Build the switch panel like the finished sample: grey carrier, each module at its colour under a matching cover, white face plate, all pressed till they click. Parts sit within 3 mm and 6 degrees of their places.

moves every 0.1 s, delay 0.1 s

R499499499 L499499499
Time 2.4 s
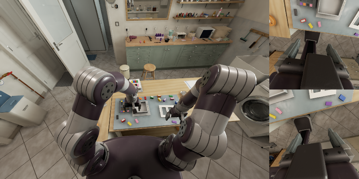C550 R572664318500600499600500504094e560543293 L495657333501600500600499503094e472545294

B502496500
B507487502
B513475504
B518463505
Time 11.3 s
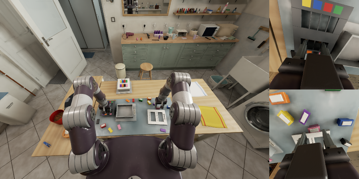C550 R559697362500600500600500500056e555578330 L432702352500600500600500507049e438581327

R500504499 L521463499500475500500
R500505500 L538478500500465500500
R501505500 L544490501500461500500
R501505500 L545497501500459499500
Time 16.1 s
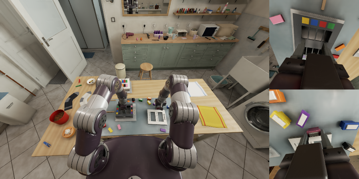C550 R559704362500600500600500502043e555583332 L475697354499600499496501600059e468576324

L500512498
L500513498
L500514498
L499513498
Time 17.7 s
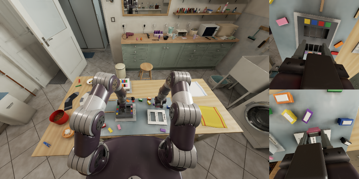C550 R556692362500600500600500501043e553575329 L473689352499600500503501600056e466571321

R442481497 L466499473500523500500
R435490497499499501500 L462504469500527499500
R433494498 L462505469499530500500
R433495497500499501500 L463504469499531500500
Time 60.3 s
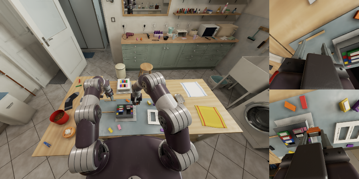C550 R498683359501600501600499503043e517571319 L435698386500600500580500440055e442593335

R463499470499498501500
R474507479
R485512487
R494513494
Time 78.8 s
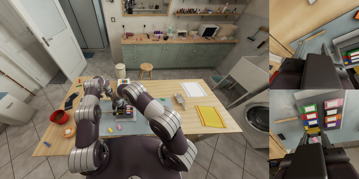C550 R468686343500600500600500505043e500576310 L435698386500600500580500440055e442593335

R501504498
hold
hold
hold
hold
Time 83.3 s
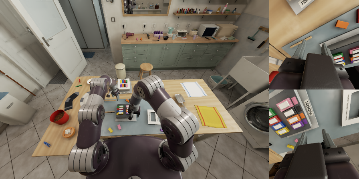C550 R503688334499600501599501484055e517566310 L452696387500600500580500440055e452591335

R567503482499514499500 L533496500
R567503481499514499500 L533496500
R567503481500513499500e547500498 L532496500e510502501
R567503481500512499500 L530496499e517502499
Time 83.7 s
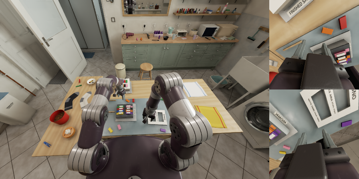C550 R531689326499600500593501464055e535564311 L466695387500600500580500440055e461591335

R567503481500512499500 L527496499501501500500
R566503481500511499500e548506478 L523498500e508501499
R566503481500510499500 L518502500
R564503481500509499500 L512506499
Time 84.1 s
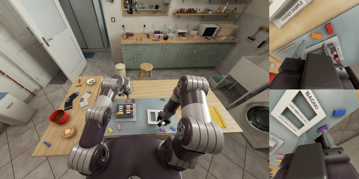C550 R559690319499600500585501448055e556564305 L478693388500600500580500440055e467591334

R553506484499506499500 L506508500
R541510487 L502508500
R523512492500501498500 L500505500
R509510497 L499503499
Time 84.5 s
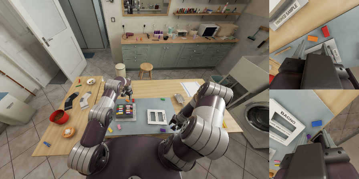C550 R582693312499600500580501441055e573567300 L481696388500600500580500440055e469595335

R502506498
hold
R500499499500500500500
R499499499
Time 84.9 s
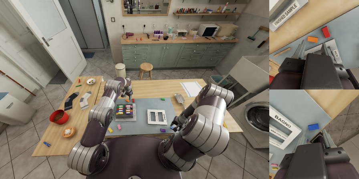C550 R585696312500600500580500440055e576570300 L482697388500600500580500440055e469596335

hold
hold
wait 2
L498500499
R498499499
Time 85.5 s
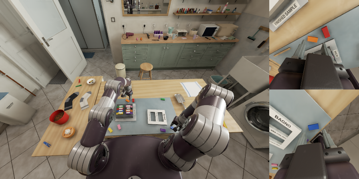C550 R585696312500600500580500440055e576570300 L482697388500600500580500440055e469596335

L498499499
hold
hold
hold
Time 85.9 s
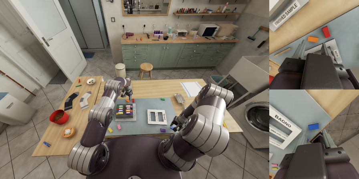C550 R584696312500600500580500440055e576570301 L481697388500600500580500440055e469596335

L498509500
L497519501
L497524501
L498523501
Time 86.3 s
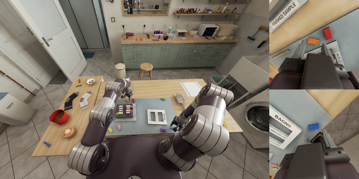C550 R584696312500600500580500440055e576570301 L481703389500600500580500440055e469600336

L498518500
L499512499
L499505499
hold
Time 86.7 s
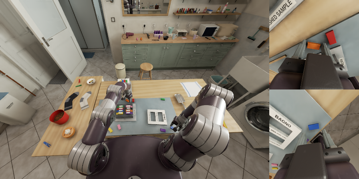C550 R584696312500600500580500440055e576570300 L480711389500600500580500440055e469607337

hold
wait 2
L500499499500500500477
hold
L499499499
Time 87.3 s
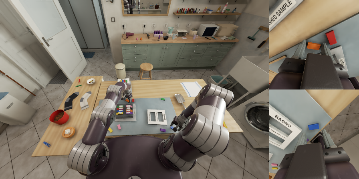C550 R584696312500600500580500440055e576570301 L480711389500600500580500440050e469608337

hold
hold
hold
L499493499500498500500
L499482499500495500500
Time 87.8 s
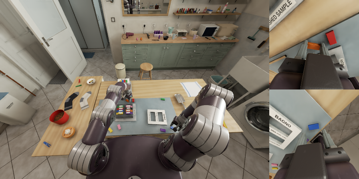C550 R584696312500600500580500440055e576570300 L480710389500600500580500440044e469608337

L500468492500489500500
L501455482500481499500
L502454467500475499500
L504463449499470500500
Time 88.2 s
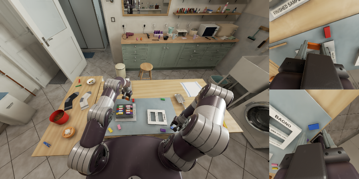C550 R584696311500600500580500440055e576570300 L481695384500600501591500459044e469593334

L505474441499471500500
L504482442499475500500
L503491450498482500500
L502501464498490500500
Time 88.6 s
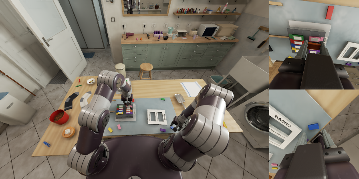C550 R584696312500600500580500440055e576570301 L483685361500600501600500498044e471570324

L501508479
L500511490
L500509496
hold
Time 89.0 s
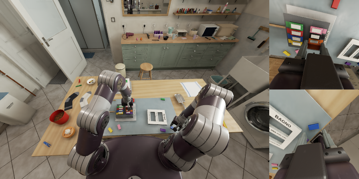C550 R584696312500600500580500440055e576570301 L483688353500600500600500504044e473568321

L499500499
hold
hold
hold
L500505499
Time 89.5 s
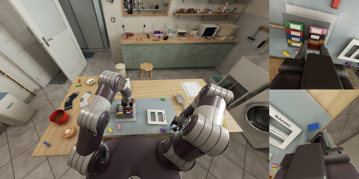C550 R584696312500600500580500440055e576570301 L483689353500600500600500504044e473569322

L500511499
L499512500501499499500
L499510499
L498506497500500500500
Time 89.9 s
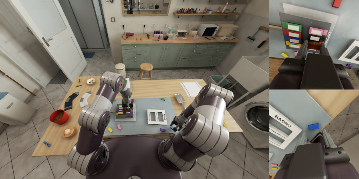C550 R584696312500600500580500440055e576570301 L483693353500600500600500504044e473572323

L497503495
L498501499
L498501502
L501501501
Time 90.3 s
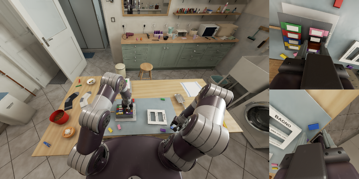C550 R584696312500600500580500440055e575570301 L483695353500600500600500504044e473574324

L503500498
hold
L500501498
hold
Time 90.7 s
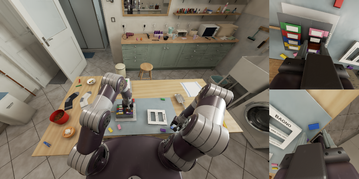C550 R584696312500600500580500440055e576570301 L484695353499600500600501504044e475574324

hold
hold
L499504498
L499508498
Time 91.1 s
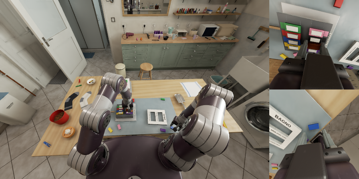C550 R584696312500600500580500440055e576570301 L484695353500600500600500504044e474574324

L499511498
L499513497
L500507498
L500501499
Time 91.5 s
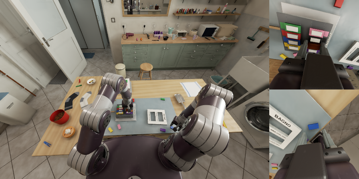C549 R584696312500600500580500440055e576571302 L483695354500600500600500504044e474575325

L500500499
hold
hold
hold
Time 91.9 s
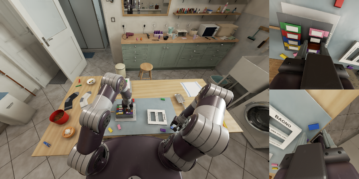C550 R584696312500600500580500440055e576570301 L483695353500600500600500504044e474574324

L499499499500500500500
hold
hold
hold
L499499499500500500512
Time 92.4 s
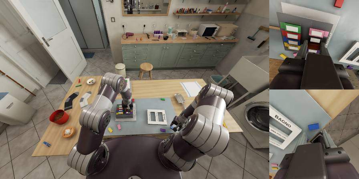C550 R584696312500600500580500440055e576570301 L483695353500600500600500504044e474574324

hold
hold
hold
hold
L499490499501497499500
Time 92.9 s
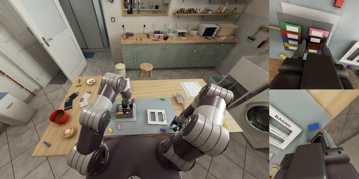C550 R584696312500600500580500440055e576570301 L483695353500600500600500504056e474574324

L499479500501493500500
L503481509500481500500
L509489522500467500500
L512497529500459500500
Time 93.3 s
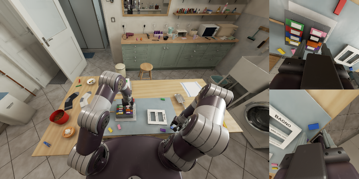C549 R584696312500600500580500440055e576570301 L485688358500600500594500534056e474571323

L512502531500457500500
L511503530501455500500
L511503529501455500500
L512504530501455500500
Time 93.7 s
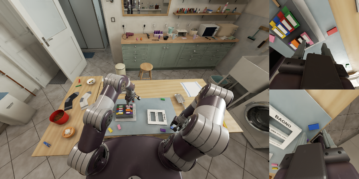C550 R584696312500600500580500440055e576570301 L491690371500600499552501585056e476580327

L513505532502456500500
L513508533502464500500
L512512532502474500500
L507514521501486499500
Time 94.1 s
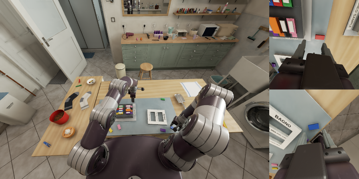C550 R584696312500600500580500440055e575570301 L496693384499600499504501600056e477591331

L502513508501495499500
L500508501
hold
hold
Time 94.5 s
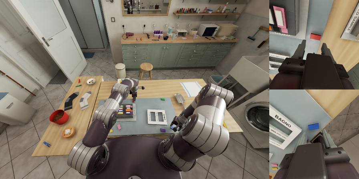C550 R584696312500600500580500440055e576570300 L498698388500600500495500600056e478601333

L499499500
hold
hold
hold
R499509499 L498508500500501500500
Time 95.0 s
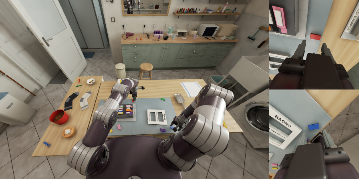C550 R584696312500600500580500440055e575570300 L498698388500600500496500600056e478601333

R499519499e502520503 L497518502500502500500e500512501
R499523500500499500500 L497524503500503500500
R499523500e501524502 L498524503e499517501
R499518499 L498519501
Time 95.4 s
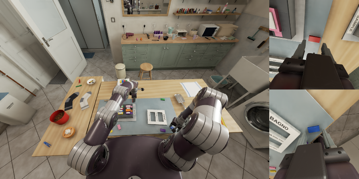C550 R584704312500600500581500441055e577578302 L497705389500600500498500600056e478609334

R499510498 L499512500
R499504499
L499501498
Re497501497 Le500502500
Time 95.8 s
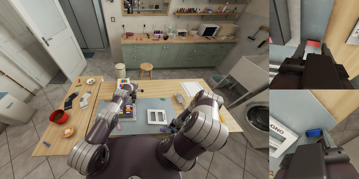C550 R584709312500600500581500441055e577582303 L497710390500600500499500600056e478614334

hold
hold
hold
R500499499500500500477 L500499499500500500477
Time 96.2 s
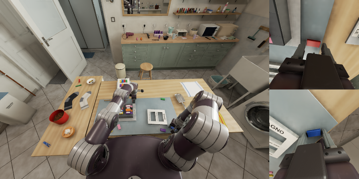C550 R584709312500600500581500441055e576582302 L497710390500600500499500600056e478614334

hold
hold
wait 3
R499499499 L499497499500501500500
L499489498500505500500
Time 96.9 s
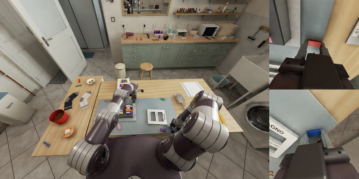C550 R584709312500600500581500441044e576582302 L497710390500600500499500600044e478615334

L498478497500511500500
L494466493500521500500
L488458488500531499500
L481462479499537500500
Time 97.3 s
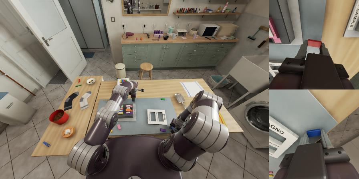C550 R584709312500600500581500441044e576582302 L496701388500600501517499599044e478603334

L475472472498540501500
L472481469498541500500
L470487467499542500500
L468490465499542500500
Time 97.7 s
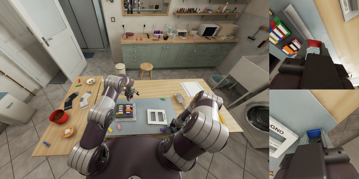C550 R584709312500600500581500441044e576582302 L486688378501600501569499572044e472581330

L467491464499541500500
L467491464499535501500
L470492465499528501500
L477500473499517500500
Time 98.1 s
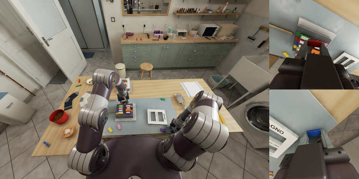C550 R584709312500600500581500441044e577582302 L473684363501600501598499520044e465568324

L484508483499507500500
L491511492499503501500
L497510497
L499506498
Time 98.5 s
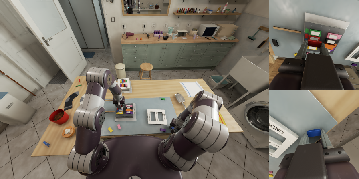C550 R584708312500600500581500441044e577582302 L465687355500600500600500503044e461567324

hold
hold
hold
hold
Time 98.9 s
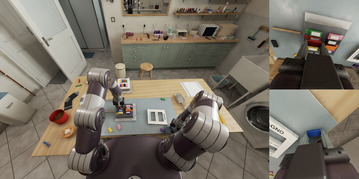C550 R584709312500600500581500441044e577582302 L465688355500600500600500503044e461567324

L500506499
L500512499500499499500
L500512499
L499510499
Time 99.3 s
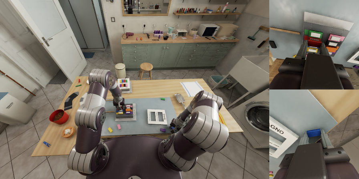C550 R584709312500600500581500441044e577582302 L465692355500600499600500504044e461570326

L498506501501500500500
L498502502
L498501499
L499501496
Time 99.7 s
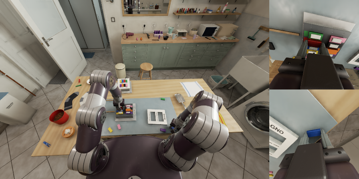C550 R584709312500600500581500441044e576582302 L465694355501600500600499504044e461572328

L501501497
L503501499
hold
L500501499
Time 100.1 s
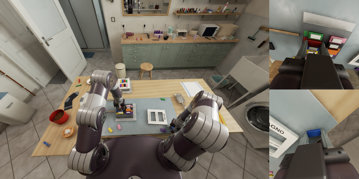C550 R584708312500600500581500441044e577582302 L466694355500600500600500504044e462572327

L499501499
hold
hold
hold
L499505499
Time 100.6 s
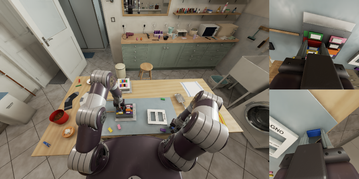C550 R584709312500600500581500441044e577582302 L465694355500600500600500504044e461572327

L499508498
L499511497
L499513497
L500507498
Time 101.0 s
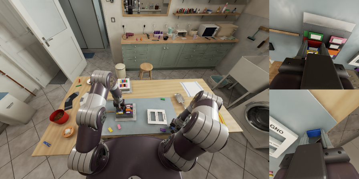C549 R584709313500600500581500441044e577583303 L465695356500600502600500504044e461573328

L500502498
L500500499
hold
hold
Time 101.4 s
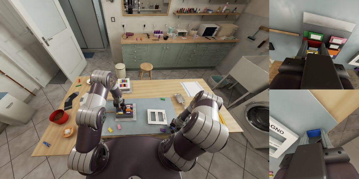C550 R584708312500600500581500441044e577582302 L466694355500600500600500504044e462572327

L500499499500500500500
hold
hold
hold
hold
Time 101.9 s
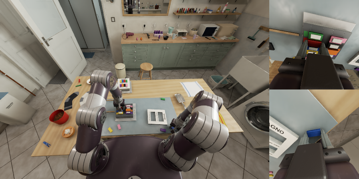C550 R584708312500600500581500441044e577582302 L466694355500600501600500504044e462572327

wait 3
L500499499500500500512
hold
hold
R499492499 L499497499
